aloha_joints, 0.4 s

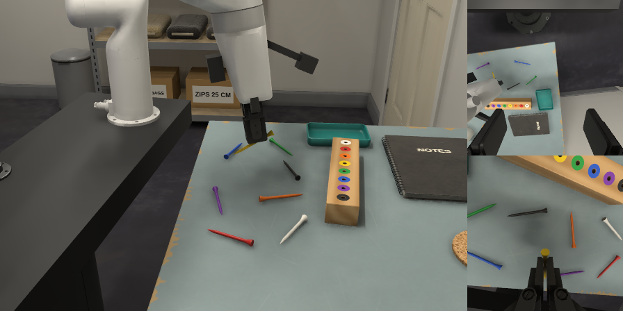R joints 73 5 -28 126 -10 46 32, 417 -8 95, 17 -6 -98, 33 -94 12, 3. L joints 67 -32 -26 117 -14 93 -137, 350 176 324, 0 0 -100, 0 100 0, 89. Camera 540 -701 405, -20 87 -46, 98 22 0
[1.163, -0.562, -0.461, 2.036, -0.239, 1.617, -2.387, 1.00, 1.276, 0.083, -0.488, 2.199, -0.183, 0.798, 0.566, 0.04]

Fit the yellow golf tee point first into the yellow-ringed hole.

[1.163, -0.561, -0.460, 2.036, -0.239, 1.618, -2.387, 1.00, 1.286, -0.013, -0.487, 2.335, -0.980, 0.608, 1.428, 0.00]
